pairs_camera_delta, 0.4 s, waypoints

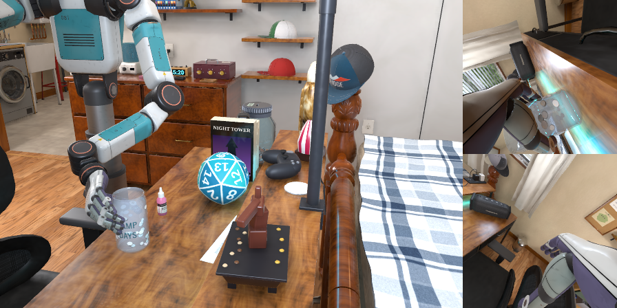R -597 -230 761, 0 94 35, -25 34 -91, 93, tips 15 -10 122, 21 103 119, 4 105 123, -13 105 119, -28 101 98. L -239 149 890, 88 47 -7, 25 -33 91, 72, tips 14 -3 122, 21 -90 123, 4 -90 123, -12 -91 120, -28 -99 100. Camera 515, 0 -94 -34

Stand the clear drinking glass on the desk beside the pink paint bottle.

R: position x=+0 y=+0 z=+0 | L: position x=-9 y=-8 z=+0 grip=+21 thumb thumb_x=+1 thumb_y=+13 thumb_z=+0 index index_x=+0 index_y=-13 index_z=-4 middle middle_x=+0 middle_y=-14 middle_z=+0 ring ring_x=+0 ring_y=-12 ring_z=+0 little little_x=+0 little_y=-3 little_z=-1
